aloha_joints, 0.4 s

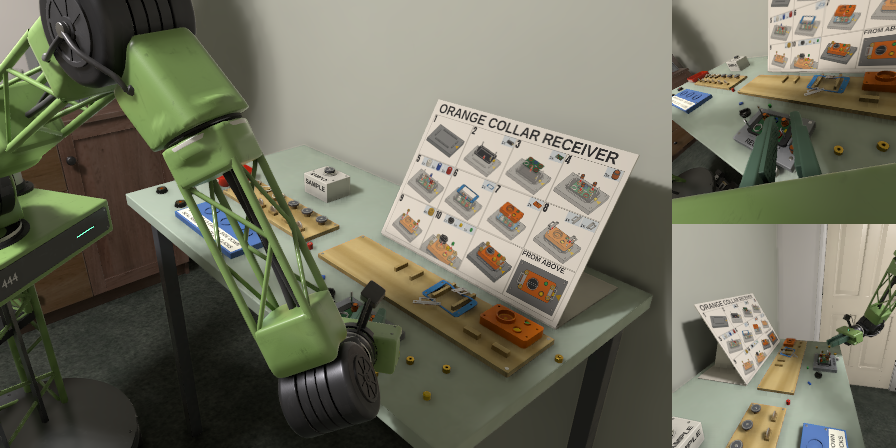R joints 18 56 93 64 88 29, 878 -35 889, -7 97 -25, 100 7 0, 18. Torso joints 589. Camera 1069 -729 1410, -30 84 -46, 94 33 -1
[0.311, 0.975, 1.619, 1.117, 1.545, 0.506, 0.17, 0.589]

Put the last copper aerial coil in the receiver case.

[0.280, 0.881, 1.643, 0.971, 1.308, 0.502, 0.21, 0.589]
